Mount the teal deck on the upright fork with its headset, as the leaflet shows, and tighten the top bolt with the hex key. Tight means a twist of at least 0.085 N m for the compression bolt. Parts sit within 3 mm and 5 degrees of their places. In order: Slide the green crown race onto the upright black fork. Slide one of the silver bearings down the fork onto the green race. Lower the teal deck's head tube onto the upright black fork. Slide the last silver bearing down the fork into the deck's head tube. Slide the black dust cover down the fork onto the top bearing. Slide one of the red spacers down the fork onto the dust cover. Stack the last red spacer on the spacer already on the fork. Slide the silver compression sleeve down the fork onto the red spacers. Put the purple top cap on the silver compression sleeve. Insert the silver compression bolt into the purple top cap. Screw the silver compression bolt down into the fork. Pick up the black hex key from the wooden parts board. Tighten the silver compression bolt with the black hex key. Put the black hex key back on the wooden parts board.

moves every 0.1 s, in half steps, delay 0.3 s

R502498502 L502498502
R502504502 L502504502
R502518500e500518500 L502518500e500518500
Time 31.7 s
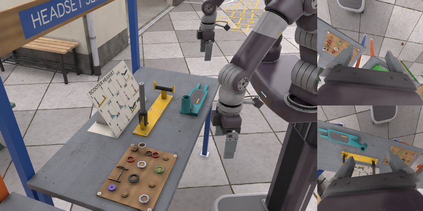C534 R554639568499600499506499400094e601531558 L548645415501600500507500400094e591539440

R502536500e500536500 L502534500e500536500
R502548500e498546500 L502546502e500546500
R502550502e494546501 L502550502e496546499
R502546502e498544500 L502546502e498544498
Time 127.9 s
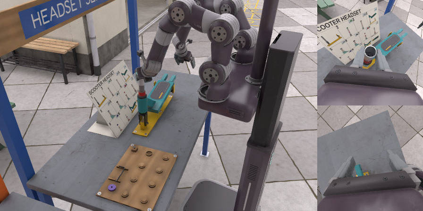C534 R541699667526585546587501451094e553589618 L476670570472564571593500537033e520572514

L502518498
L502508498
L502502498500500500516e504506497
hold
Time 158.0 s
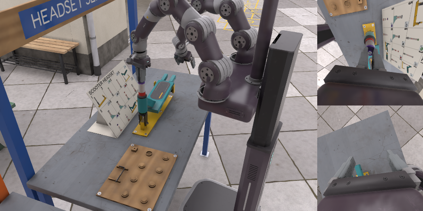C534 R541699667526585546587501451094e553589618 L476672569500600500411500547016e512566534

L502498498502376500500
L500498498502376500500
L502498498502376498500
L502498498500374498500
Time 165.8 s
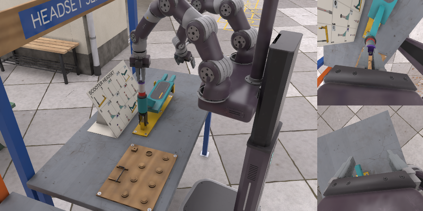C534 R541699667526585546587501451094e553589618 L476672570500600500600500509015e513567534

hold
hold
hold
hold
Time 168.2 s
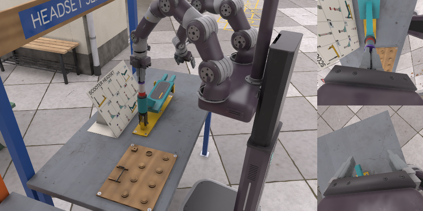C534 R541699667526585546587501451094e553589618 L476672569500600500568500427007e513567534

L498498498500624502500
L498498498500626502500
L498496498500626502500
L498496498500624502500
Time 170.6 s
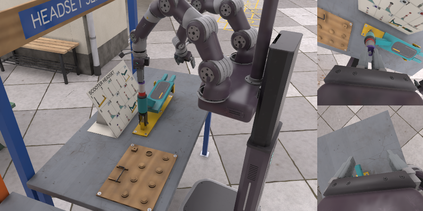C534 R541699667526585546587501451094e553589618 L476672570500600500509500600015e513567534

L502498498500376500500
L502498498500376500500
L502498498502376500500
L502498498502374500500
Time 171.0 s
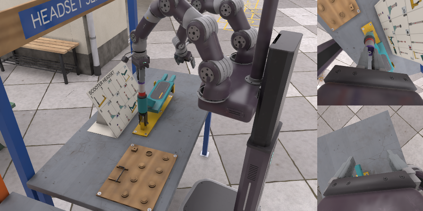C534 R541699667526585546587501451094e553589618 L476672569500600500432500573015e513567534

L502498498502374498500
L502498498500376498500
L502500498500376500500
L502500498500376500500
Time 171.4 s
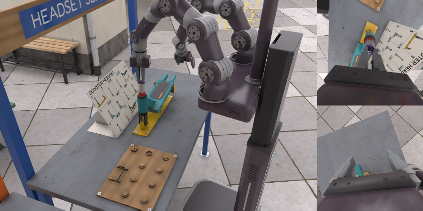C534 R541699667526585546587501451094e553589618 L476672569500600500400500492015e513567534

L502498498502376500500
L502498498502376500500
L502498498502376500500
L502498498502374500500
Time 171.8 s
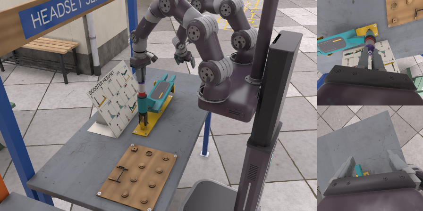C534 R541699667526585546587501451094e553589618 L476672569500600500444500417015e513567534

L500498498502374498500
L500498498502376498500
L502498498500376500500
L502498498500376500500
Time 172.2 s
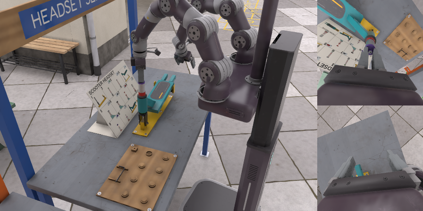C534 R541699667526585546587501451094e553589618 L476672569500600500530500405015e513567533

L502498498500376500500
L502498498502376500500
L502500498502376500500
L502500498502374500500
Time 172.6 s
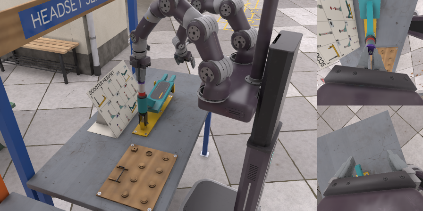C534 R541699667526585546587501451094e553589618 L476672569500600500593500464015e513567534

L502498498500402500500
L502498498500450500500
hold
L502498498
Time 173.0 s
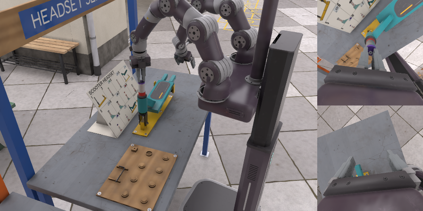C534 R541699667526585546587501451094e553589618 L476672569500600500589500545015e513567534

hold
L502498498500500500484
hold
hold
hold
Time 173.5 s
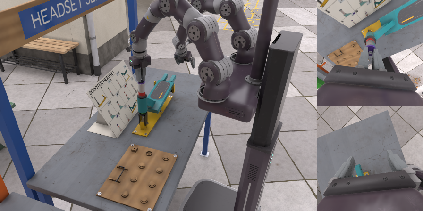C534 R541699667526585546587501451094e553589618 L476672569500600500586500551015e513567534

L500498498500528500500
L500498498500576500500
L500498498500610502500
L500498498500622502500
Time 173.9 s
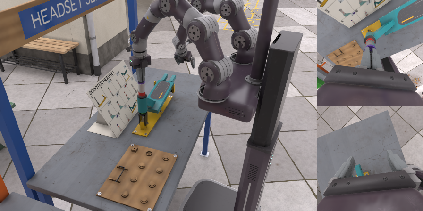C534 R541699667526585546587501451094e553589618 L476672569500600500587500549008e513567534

L500498498500624502500
L500498498500626500500
L499498496498626502500
L498498498500624502500
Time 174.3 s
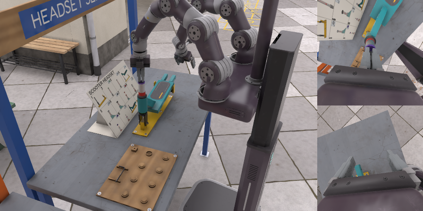C534 R541699667526585546587501451094e553589618 L476672570500600500597500475007e513567534

L498498498500624502500
L498498498500626502500
L498498498500626502500
L498498498498624502500
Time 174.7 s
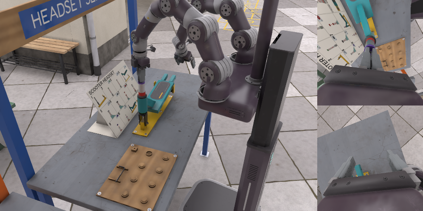C534 R541699667526585546587501451094e553589618 L476672569500600500540500409007e513567533

L498498498498624502500
L498498498500626502500
L498498498500626502500
L498498498500624502500
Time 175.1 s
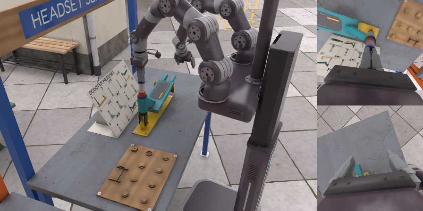C534 R541699667526585546587501451094e553589618 L476672569500600500454500411007e513567534

L498498500500624502500
L498498500500624502500
L498498500500626502500
L500498500500626502500
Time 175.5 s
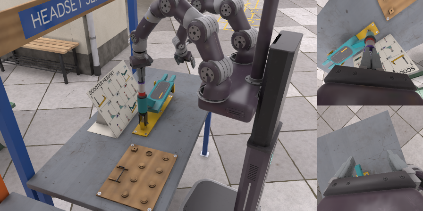C534 R541699667526585546587501451094e553589618 L476672569500600500402500481007e513567533

L500498500500624502500
L500498500500624502500
L500498500500598502510
L500496498500550502508
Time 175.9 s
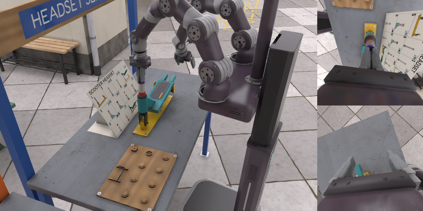C534 R541699667526585546587501451094e553589618 L476672569501600500424501565007e513567534

hold
L502498498500502500500
L502500498502474500500
L502500498502424500500
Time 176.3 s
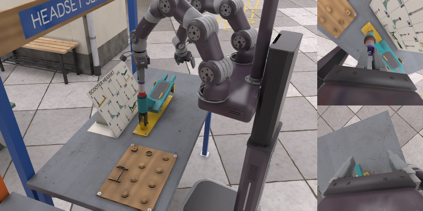C534 R541699667526585546587501451094e553589618 L476672569500600500471500596015e513567533

L502498498500388500500
L502498498500378500500
L502498498500376500500
L502498498502376500500
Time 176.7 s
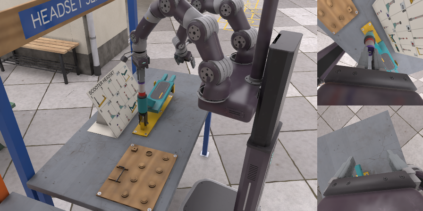C534 R541699667526585546587501451094e553589618 L476672569500600500440500580015e513567533

L502498498502376500500
L502498498502376498500
L502498498500374498500
L500498498500374500500
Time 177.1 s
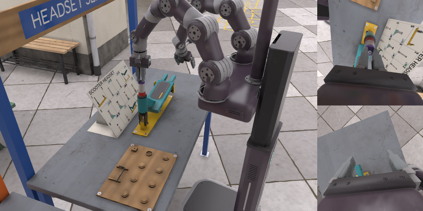C534 R541699667526585546587501451094e553589618 L476672569500600500400500504015e513567533

L500498498500376500500
L502498498502376500500
L502498498502376500500
L502498498502376500500
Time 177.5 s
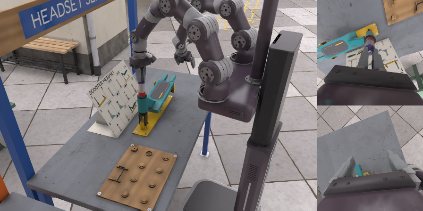C534 R541699667526585546587501451094e553589618 L476672569500600500435500424015e513567534

L502500498502376500500
L502500498502374500500
L502498498500376498500
L502498498500376498500
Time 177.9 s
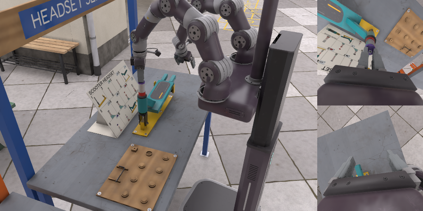C534 R541699667526585546587501451094e553589618 L476672569500600500519500402015e513567533

L502498498502376500500
L500498498502374502500
L502498498500374500500
L502498498500376500500
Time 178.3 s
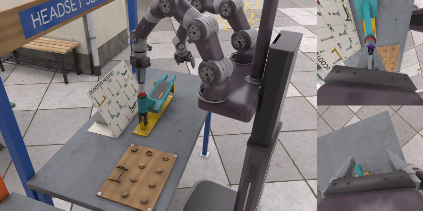C534 R541699667526585546587501451094e553589618 L476672569500600500589499454015e513567533

L502498500500404500500
L502498498502450500500
hold
hold
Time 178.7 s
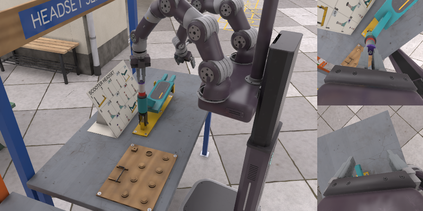C534 R541699667526585546587501451094e553589618 L476672569500600500592500539015e513567533

hold
L502498500500500500484
hold
L500500498
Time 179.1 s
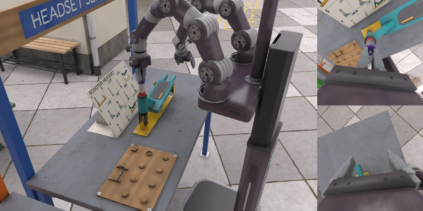C534 R541699667526585546587501451094e553589618 L476672569500600501586500551015e513567533

hold
L499498496500526500500
L499498496498570500500
L499498496498604502500
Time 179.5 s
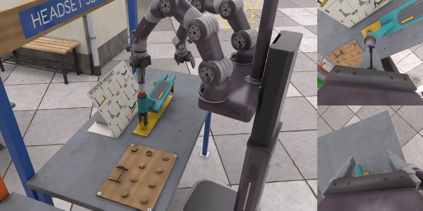C534 R541699667526585546587501451094e553589618 L476672570500600500586500551007e513567533

L499498496500616502500
L499498496500616500500
L499498496500616500500
L499498496500616502500
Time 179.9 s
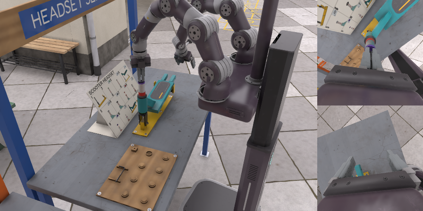C534 R541699667526585546587501451094e553589618 L476672570500600500600500500007e513567533

L497498496500618502500
L497498496498618502500
L498498498498618502500
L498498498500616502500
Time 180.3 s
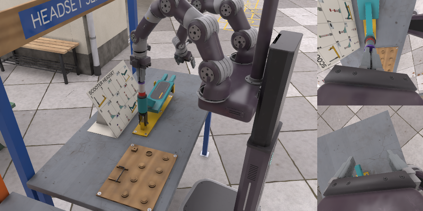C534 R541699667526585546587501451094e553589618 L476672570500600501568500426007e513567533

L498498498500616500500
L498498498500618500500
L498498498500618502500
L498498498500618502500
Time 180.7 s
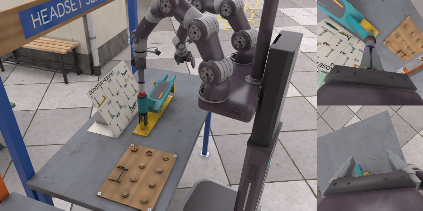C534 R541699667526585546587501451094e553589618 L476672569500600500491500400007e513567533

L498498498500618502500
L498498498500618502500
L498498498500616502500
L498498498500616502500
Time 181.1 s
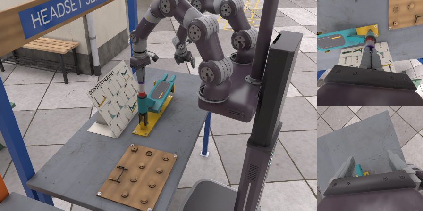C534 R541699667526585546587501451094e553589618 L476672569501600500419501441007e513568533

L498498498500618502500
L500498498500618502500
L500498500500618502500
L500498500500616502500
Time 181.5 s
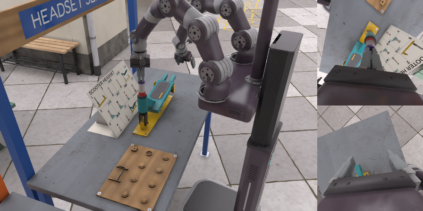C534 R541699667526585546587501451094e553589618 L476672569501600500402501520007e513568533

L500498498500616502500
L500498498500590502516
L500496498500546502500
hold
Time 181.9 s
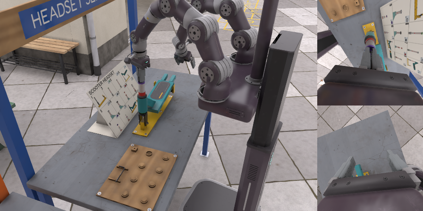C534 R541699667526585546587501451094e553589618 L476672569500600500450501586007e513568534

hold
L502500498
hold
hold
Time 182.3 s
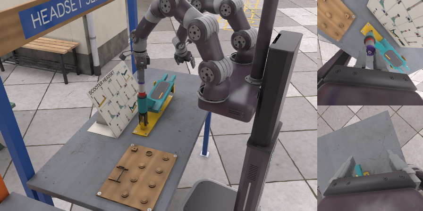C534 R541699667526585546587501451094e553589618 L476672569500600500479500598023e514567533

hold
L501478496
L501462492500498500500
L497470482502482500500
L493492471502462500500
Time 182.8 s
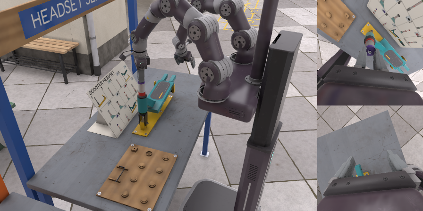C534 R541699667526585546587500451094e553589618 L476670569500600500478500598023e514567533

L491520455500440498500
L487538441500424498500
L486546435500416500500
L484546434500414500500
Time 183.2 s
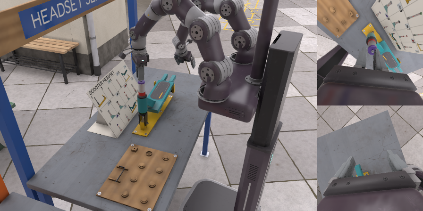C534 R541699667526585546587501451094e553589618 L474668564500600500455500589023e514565529

L486546433500414500500
L486546435500414500500
L486544437500414500500
L486544437498414500500
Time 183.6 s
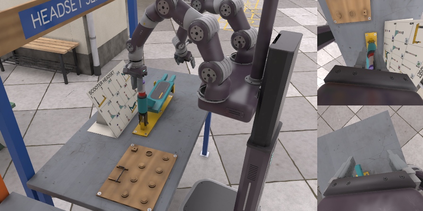C534 R541699667526585546587501451094e553589618 L471679551500600501411500546023e509568525

L486546435498414500500
L486546435500414500500
L486544437500414502500
L486544437500416502500
